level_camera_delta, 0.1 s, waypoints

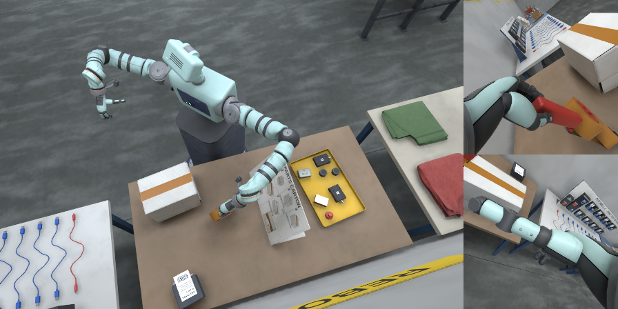R -608 1078 743, 2 98 18, -14 18 -97, 46, tips 100 -4 38, 18 54 106, 3 54 105. L -51 1197 302, -6 99 11, 85 0 52, 16, tips 11 -26 104, 18 -54 106, 2 -55 105. Base. Camera 1480, -2 90 43, 100 2 0

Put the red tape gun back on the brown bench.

R500500499500500499499t500499499i500499500m500500500 L534513443503500502486t504468485i499525489m501510497 B500500500
